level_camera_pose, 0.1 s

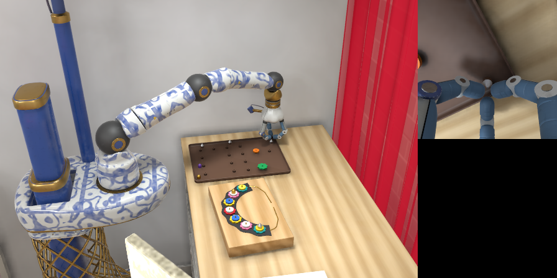R 219 1003 1656, 0 100 1, 80 -1 60, 10, tips 0 -12 133, 12 7 133, -12 6 133. Base. Camera 1871, -2 52 86, 100 4 0
R555751664500600501580499560010t500500500i500500500m500500500 B500500500

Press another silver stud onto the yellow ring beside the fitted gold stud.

R555753664500600501580499561006t500502499i498499499m502499499
